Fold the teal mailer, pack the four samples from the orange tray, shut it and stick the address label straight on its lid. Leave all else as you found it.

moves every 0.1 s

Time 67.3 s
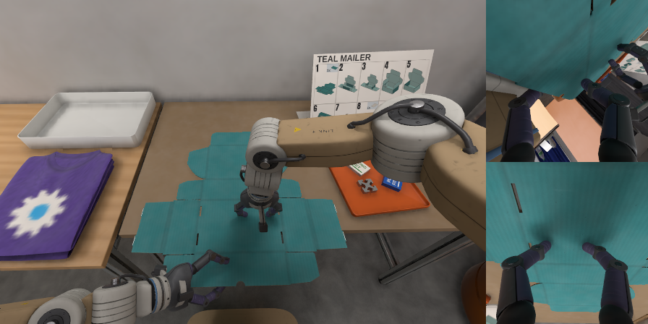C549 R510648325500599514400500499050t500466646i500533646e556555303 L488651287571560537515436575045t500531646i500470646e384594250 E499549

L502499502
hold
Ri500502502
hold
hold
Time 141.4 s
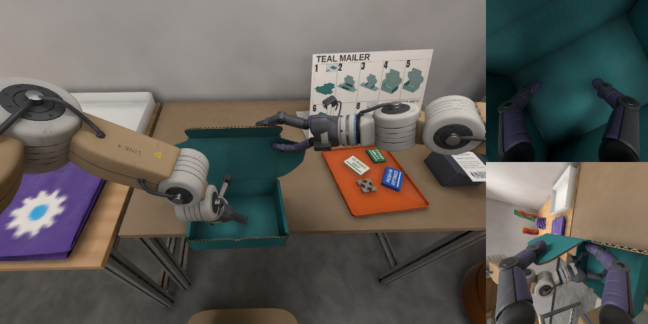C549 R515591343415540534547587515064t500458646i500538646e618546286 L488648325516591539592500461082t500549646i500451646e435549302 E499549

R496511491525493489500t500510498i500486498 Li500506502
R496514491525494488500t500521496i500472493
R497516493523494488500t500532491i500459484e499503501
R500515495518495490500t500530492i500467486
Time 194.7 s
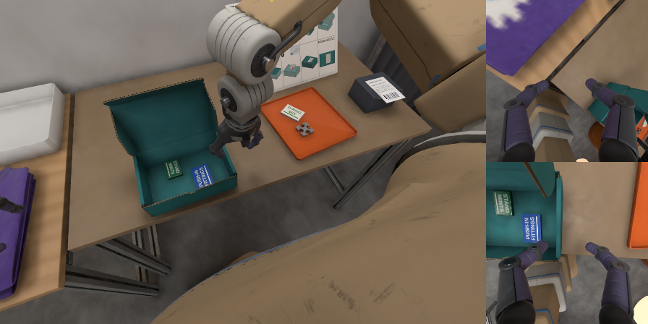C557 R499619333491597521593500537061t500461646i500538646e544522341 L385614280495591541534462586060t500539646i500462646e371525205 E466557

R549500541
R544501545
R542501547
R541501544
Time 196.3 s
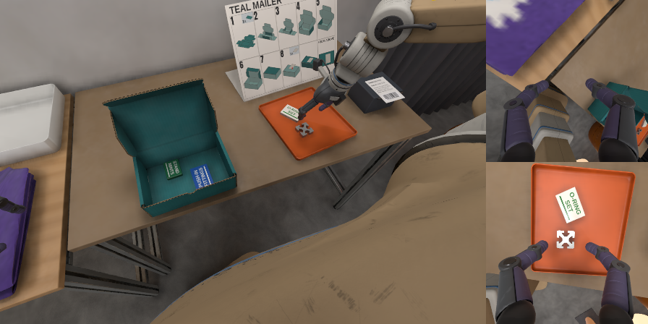C557 R553627372485595527588500547061t500461646i500538646e605538326 L385614280495591541534463586060t500539646i500462646e370526205 E466557

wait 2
R499498499
hold
R499498498
hold
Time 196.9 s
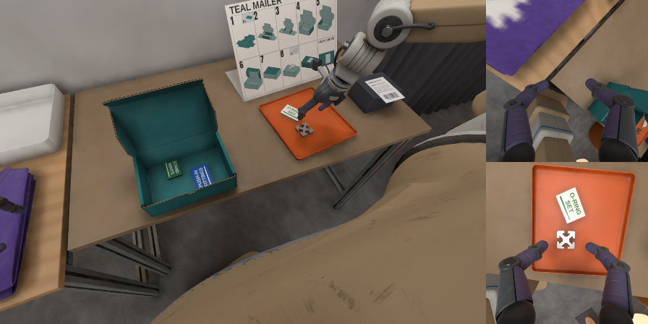C557 R552626372485595527588500547061t500461646i500538646e605538326 L385614280495591541534463586060t500539646i500462646e370526205 E466557

hold
R500511499
R500523499
R500528500
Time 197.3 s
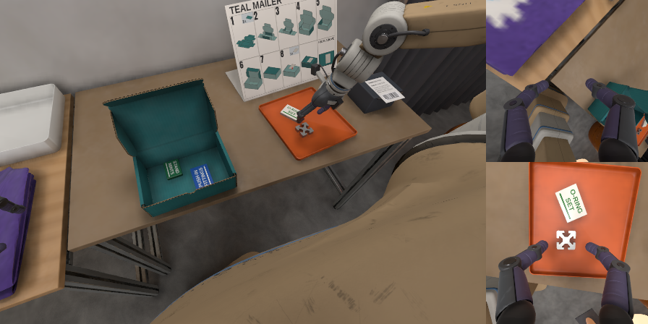C557 R552630372486595527588500547061t500461646i500538646e603539328 L385614280495591541534463586060t500539646i500462646e370526205 E466557

R500527499
R501523498
R501518498
R500514499
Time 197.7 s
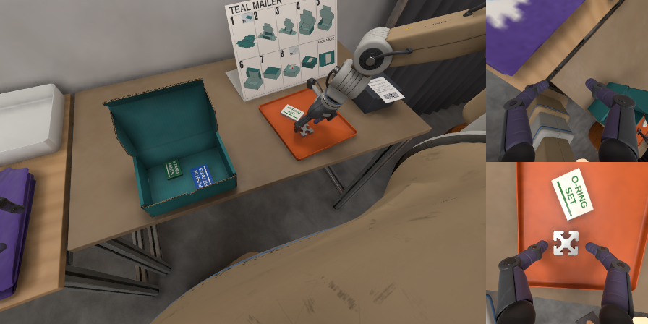C557 R553642372486595527588500547061t500461646i500538646e601542330 L385614280495591541534463586060t500539646i500462646e370526205 E466557

R500512499
hold
R500501499
hold
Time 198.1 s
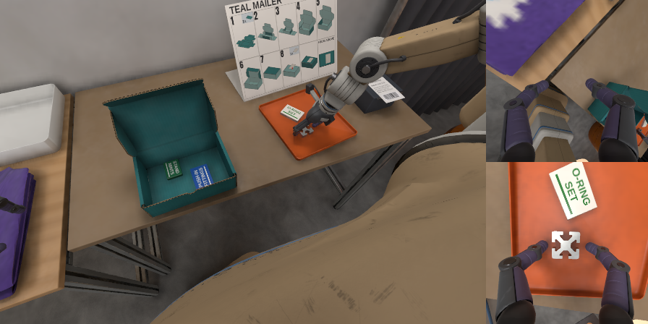C557 R553646372486595527588500547061t500461646i500538646e599543331 L385614280495591541534463586060t500539646i500462646e370526205 E466557

Rt500506500i500494500
Rt500512500i500488500
Rt500512500
Rt500512500i500488500
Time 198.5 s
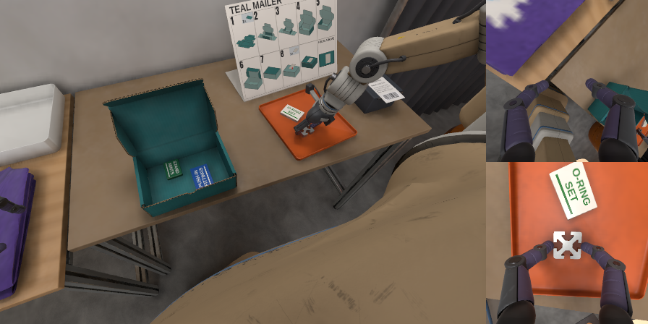C557 R553646372486595528588500547042t500471646i500530647e599543331 L385614280495591541534463586060t500539646i500462646e370526205 E466557

Rt500505499i500492499
Rt500515495i500477492
Rt500524490i500463484
Ri500463484
Rt500525490i500463484
Rt500526490i500461483
hold
Rt500525490
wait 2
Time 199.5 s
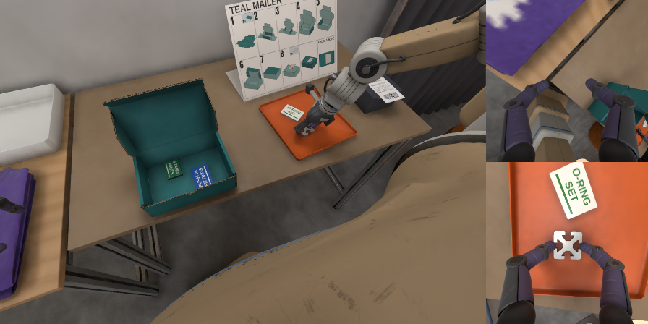C557 R553646372485595527588500547038t500474645i500528646e599543331 L385614280495591541534463586060t500539646i500462646e370526205 E466557

R500488498
R500476499
R500466499
R498461498
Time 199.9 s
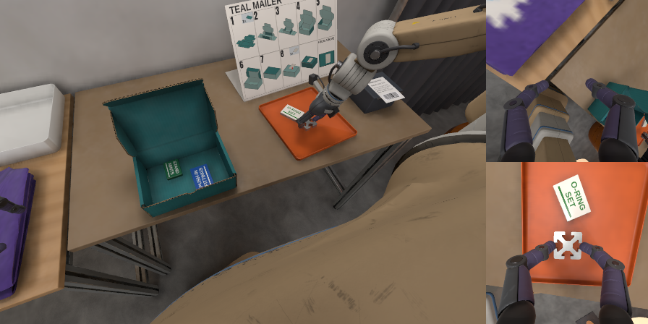C557 R552636372485595528588500547038t500474645i500528646e602541328 L385614280495591541534463586060t500539646i500462646e370526205 E466557

R491459495501501500500
R480459490503502501500
R463470482505504502500
R447483474507506503500
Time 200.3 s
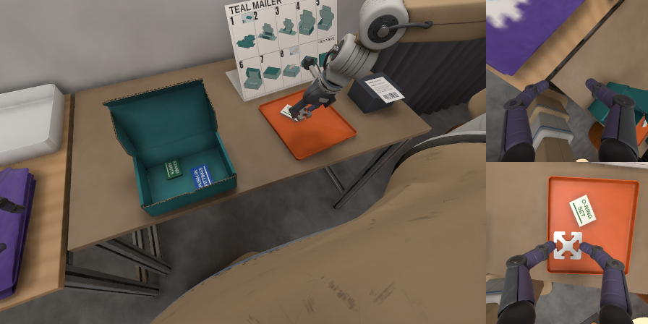C557 R541622367484593534590500543038t500474645i500528646e602537328 L384614280495591541534463586060t500539646i500462646e370526205 E466557

R440492466506507502500
R438494461502506501500e425488536
R442495455497505497500e408481530
R448495451494505493500e393473516
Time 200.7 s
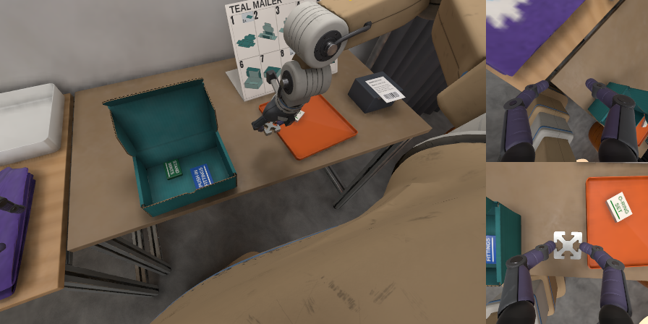C557 R517620350488593536593498536038t500474645i500528646e573532342 L385613280495591541534463586060t500539646i500462646e371525205 E466557

R452495448497505492500e385466497
R453496449502504493500e384468477
R452497457506500501500e405477466
R451499465508497508500e430491466
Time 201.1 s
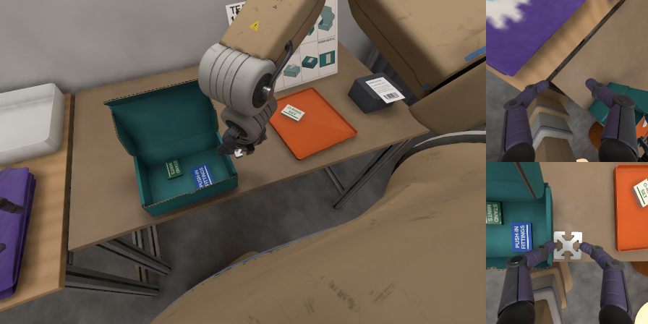C557 R497619332493591540594492534038t500474645i500528646e529519336 L385614280495591541534462586060t500539646i500462646e371525205 E466557

R449500472506496510500e448502470
R449502477503497508500e462508476
R453507488501498505500
R459513499
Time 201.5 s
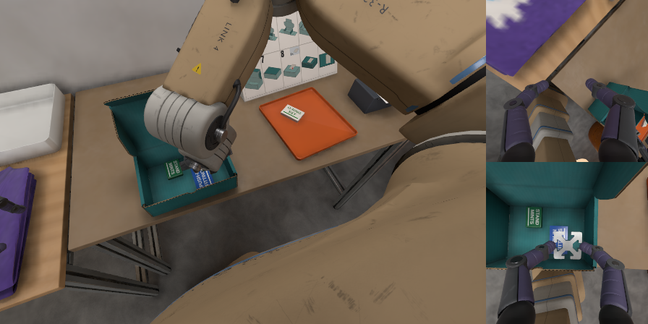C557 R476622325484588544593499537038t500474645i500528646e510522325 L385614280495591541534462586060t500539646i500462646e371526206 E466557

R471519515
R483524527e506527511
R490526532e509526513
R492526531500500501500e508524510
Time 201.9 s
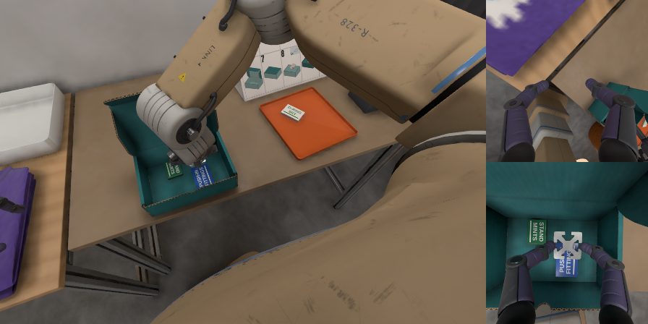C557 R467632335484588544593499536038t500474645i500528646e510532326 L385614280495591541534462586060t500539646i500462646e371526205 E466557

R493523525e508525509
R495522519e508527507
R499519512
R501515505
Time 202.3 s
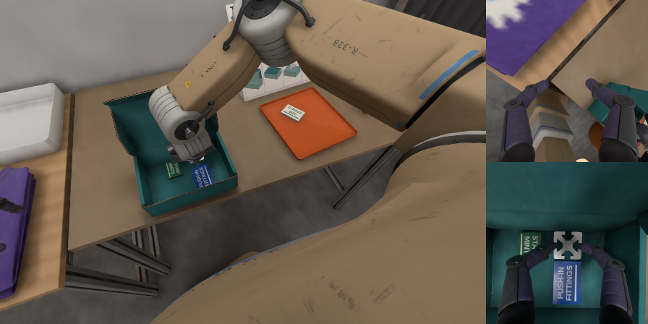C557 R465641342484588544593499536038t500474645i500528646e512541328 L385614280495591542534462586060t500539646i500462646e371525205 E466557

R502514500
R502511499e502514500
R502507499
hold
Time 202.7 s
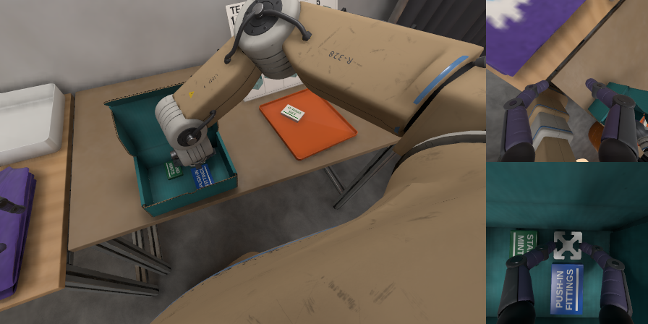C557 R465646342483588544593500536038t500474645i500528646e513546328 L385614280495591541534462586060t500539646i500462646e371525205 E466557

hold
R502499500
Rt500519493i500470489
Rt500507498i500489497
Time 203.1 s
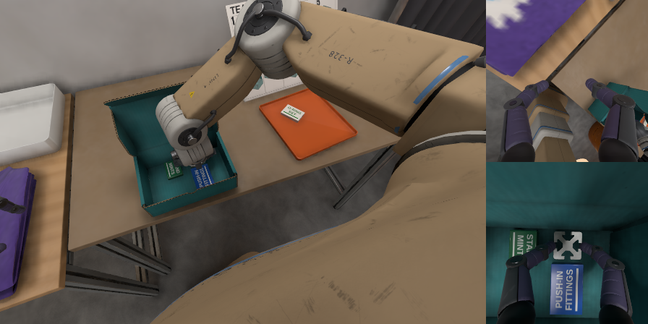C557 R465646342483588544593500537038t500473645i500528646e513546328 L385614280495591541534462586060t500539646i500462646e371526205 E466557

Rt500499500i500501500
Rt500497500i500503500
Rt500496500i500505500
Rt500493500i500506500
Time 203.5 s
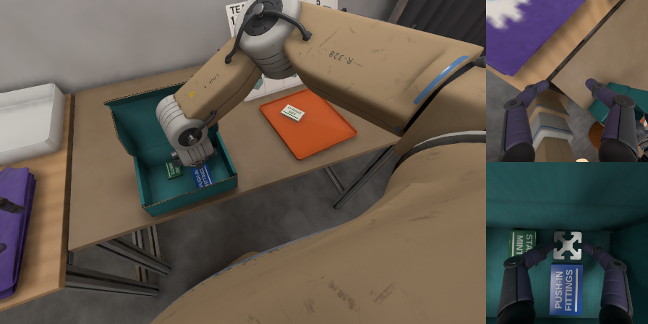C557 R465646342483588544593500537046t500469646i500532646e513546328 L385614280495591541534462586060t500539646i500462646e371525205 E466557

Ri500504500
hold
hold
hold
R501496499
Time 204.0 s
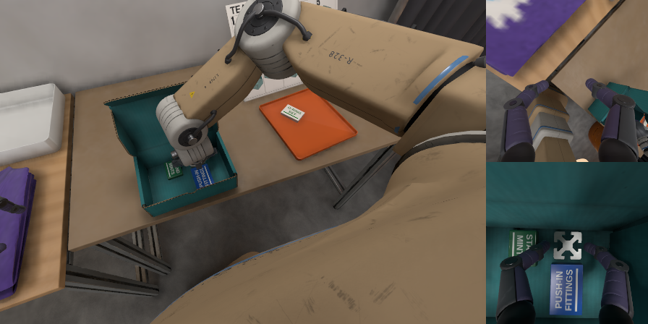C557 R465646342483588544593500537054t500464646i500535646e513546328 L385614280495591541534462586060t500539646i500462646e371525205 E466557

R501488499
R502480499
R505475493
R507473485
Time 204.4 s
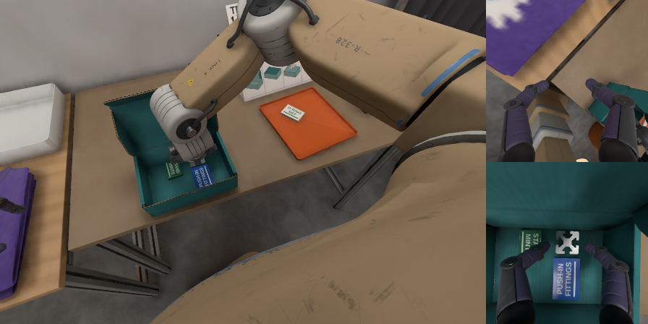C557 R466638340483588544593500537054t500464646i500535646e514541329 L385614280495591541534462586060t500539646i500462646e371525205 E466557

R510471476
R513469469
R515468465e488467487
R520468467e486459482
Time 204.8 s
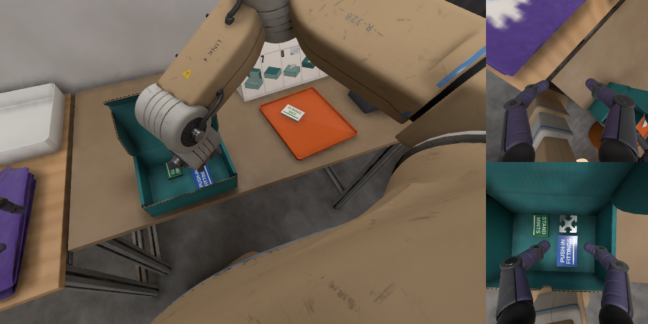C557 R471625327482588544593501537054t500464646i500535646e511531327 L385614280495591541534462586060t500539646i500462646e371525205 E466557

R534476483e501467494
R548485500499501498500e519479510
R556493515497503493500e533488522
R558496523495505489500e542489525
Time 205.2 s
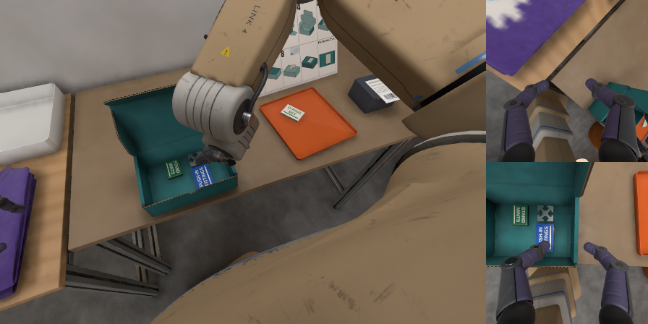C557 R490619329488590542594496535054t500464646i500535646e517520329 L385614280495591541534462586060t500539646i500462646e371525206 E466557

R555498530492504489500
R552499535491502492500
R550500542494500499500
R547501546499497506500e599519518
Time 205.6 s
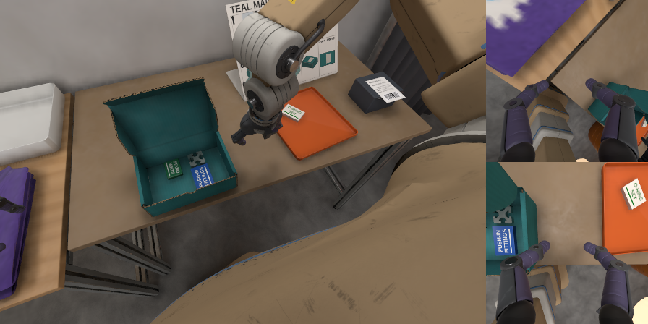C557 R511619344494594533594494534054t500464646i500535646e546519340 L385613280495591542534462586060t500539646i500462646e371525205 E466557

R544501546505497509500e601532507
R540502543510500510500e587535494
R529502533508515508500e547524492
R517502522502530508500t500498500i500502500
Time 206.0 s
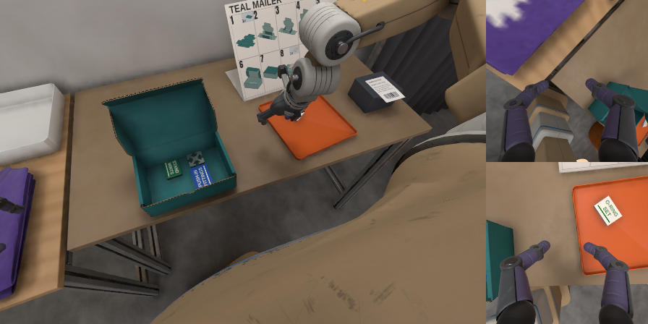C557 R525621360487590543597504522054t500464646i500535646e579531340 L384613280495591541534463586060t500539646i500462646e370526205 E466557

R509501517497537508500
R508502516495538508500
R509501516495539508500
R511501516494539507500t500498500i500502500
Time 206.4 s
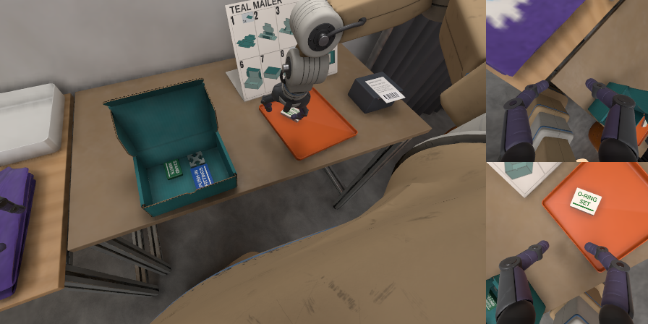C557 R529622367500592539593515466058t500462646i500537646e577532341 L385614280495591541534463586060t500539646i500462646e371525205 E466557

R510501516494538507500
R510502516494538508500
R510502517495538508500
R511502517495538507500t500497501i500503501
